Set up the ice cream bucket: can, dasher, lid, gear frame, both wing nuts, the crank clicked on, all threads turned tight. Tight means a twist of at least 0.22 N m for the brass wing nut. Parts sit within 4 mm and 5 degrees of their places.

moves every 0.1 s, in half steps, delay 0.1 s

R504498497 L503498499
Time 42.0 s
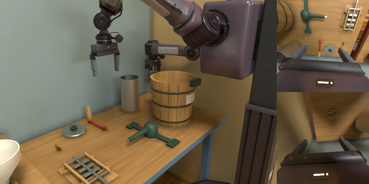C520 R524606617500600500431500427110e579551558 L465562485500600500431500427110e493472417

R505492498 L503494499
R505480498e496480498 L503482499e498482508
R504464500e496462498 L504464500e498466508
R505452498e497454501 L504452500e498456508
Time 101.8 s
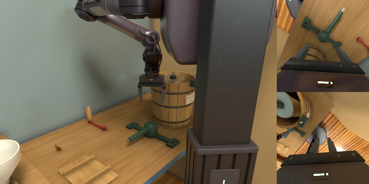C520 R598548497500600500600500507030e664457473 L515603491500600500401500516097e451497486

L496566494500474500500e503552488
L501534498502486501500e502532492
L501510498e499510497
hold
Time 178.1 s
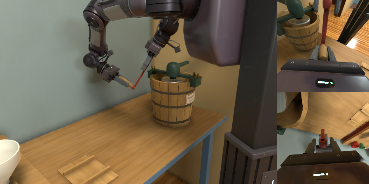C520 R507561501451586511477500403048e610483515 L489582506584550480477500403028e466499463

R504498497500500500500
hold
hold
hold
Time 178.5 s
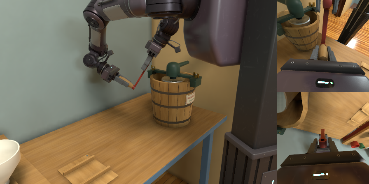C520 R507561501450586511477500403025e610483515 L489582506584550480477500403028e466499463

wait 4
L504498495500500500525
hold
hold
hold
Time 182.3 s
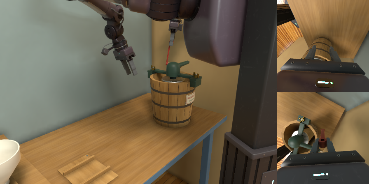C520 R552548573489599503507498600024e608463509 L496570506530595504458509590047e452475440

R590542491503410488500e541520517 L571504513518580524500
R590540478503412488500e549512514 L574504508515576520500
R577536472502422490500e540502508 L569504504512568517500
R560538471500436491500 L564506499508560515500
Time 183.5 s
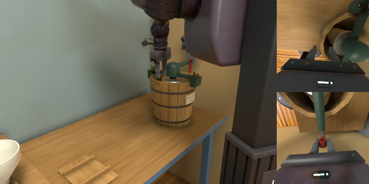C520 R577573567499600500424499565024e622468514 L528573509505600505565493576044e473467465

hold
hold
hold
hold
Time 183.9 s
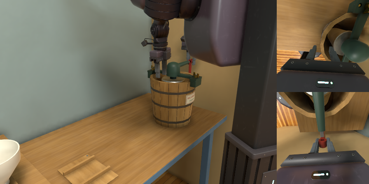C520 R577573567500600500424500565024e622468514 L528573509505600505565493576044e474467465

L499498497
hold
R500496496
R498496495
hold
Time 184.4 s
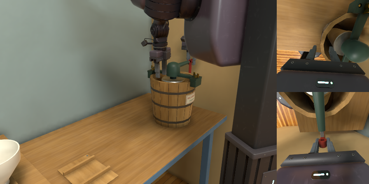C520 R577573567500600500424500565024e622468514 L528573509505600505565493576044e473467465

R499496497
R501496498
hold
R500496496 L501504498
R496496489500498500500 L501514498
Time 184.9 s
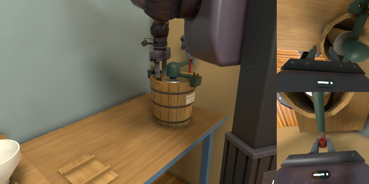C520 R576573567500600500424500565024e622468514 L528573509505600505565493576044e473467465

R494498489 L499526497
R493498490 L499534497502500501500
R494498489 L498534499
R494496489 L498532499
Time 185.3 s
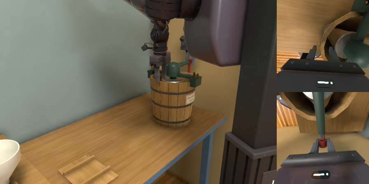C520 R575573565500600500423500564024e621468513 L527580509504600505565493576044e474471467

R496496489 L499526497
R496496489 L500518496
R496496489 L500510496
L501504498
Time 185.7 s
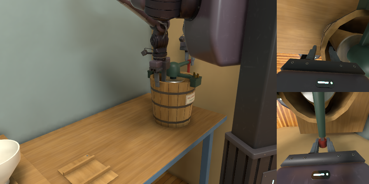C520 R574573564500600500423500564024e622467513 L527585509505600505565493576044e474474468

L501500498
hold
L502498496500500500460
L501498498500500500460
L501498498500500500460
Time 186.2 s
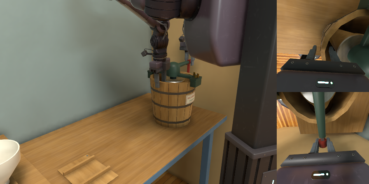C520 R574573564500600500423500564024e622467513 L527585509505600505565493576044e474474468

L500498496500500500461
hold
hold
L501498498
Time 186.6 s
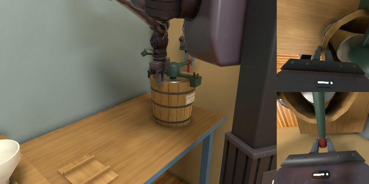C520 R574573564500600500423500564024e622467513 L527585509505600506564493576014e474474468

hold
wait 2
R499496493
R496496489
R494496489
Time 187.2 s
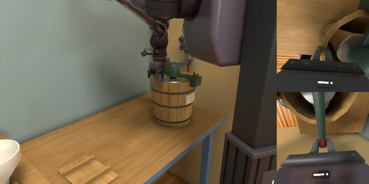C520 R573573563500600500423500564024e621467513 L527585509505600506564492576014e474474468

R493496488 L503498499
R493496488 L505498503
R492496485 L508498506
R487496481 L511498510
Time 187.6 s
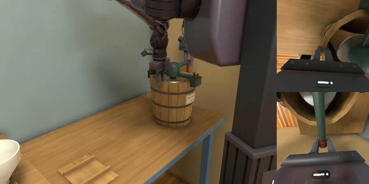C520 R572573562501600501424500565024e621467513 L527585509505600506564493576014e474474468

R484496477 L514498513
R485494475 L516498514
R481494474496498503500 L517498517
hold
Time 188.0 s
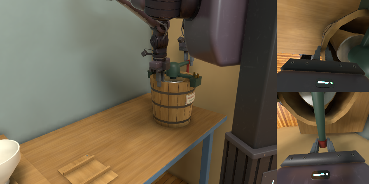C520 R572573562502600502424500565024e621467513 L527585509504600504564494576014e475474469

hold
R485496480 L514498513e515500511
R492494485 L510498507e510496507
R497494492 L505498503
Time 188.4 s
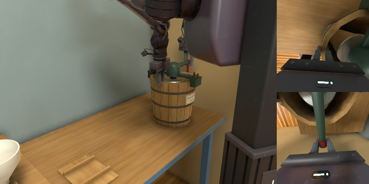C520 R572573562501600502424500565024e621467513 L527585509504600505564494576014e475473469

R503494499 L502498496
R505496503 L500498496
R506496505 L498498495
R508496506
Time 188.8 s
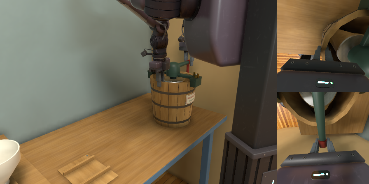C520 R572573562500600500424500565024e621468513 L527585509505600506564492576014e474473468

hold
hold
R505496503 L500498496
R501496498500498500522 L502498496499500502526
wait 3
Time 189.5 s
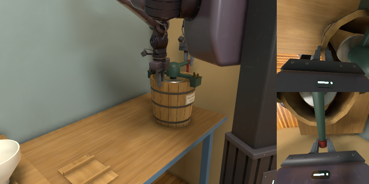C520 R572573562500600500424500565024e621468513 L527585509505600506564492576014e474473468

hold
hold
hold
hold
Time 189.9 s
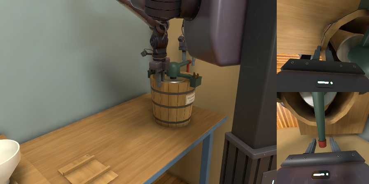C520 R572572562500600500423500564046e621467513 L527585509505600506565493576031e475473468

hold
R502500496
R502496496 L498496499
R502482496 L499482497
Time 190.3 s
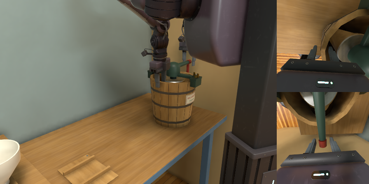C520 R572572562500600500423500564046e621467513 L527585509504600505565493576040e475473469

R501464498 L501466498
R500448496 L501448498
R500436496 L500434496
R502430496 L502430496
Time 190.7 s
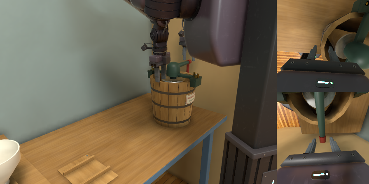C520 R572562562500600500423500564046e622461511 L527574509504600506564493576040e473468465

R502432496 L501432498e500462482
R501444498 L500444500
R501458498 L501458498
R501478498 L501478498
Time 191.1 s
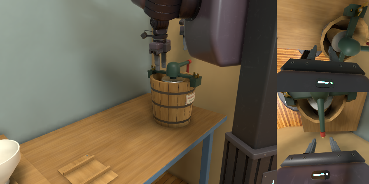C520 R572550562500600500423500564046e623455508 L527562509504600505565493576040e473461461

R501492498 L501494498
hold
hold
hold
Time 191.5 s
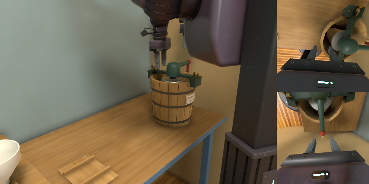C520 R572549562500600500423500564046e623455508 L527562509504600505565493576040e473461461

hold
L499500497
L496500498
hold
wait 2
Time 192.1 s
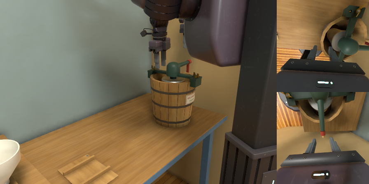C520 R572549562500600500423500564046e623455508 L527562509504600505565493576040e472461461

hold
hold
hold
hold
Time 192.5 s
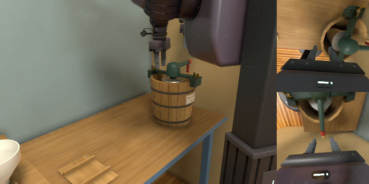C520 R572549562500600500423500564046e623455508 L527562509504600505565493576040e472461461

hold
hold
hold
hold
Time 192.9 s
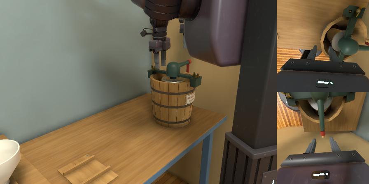C520 R572549562500600500423500564046e623455508 L527562509504600505565493576040e472461461

done
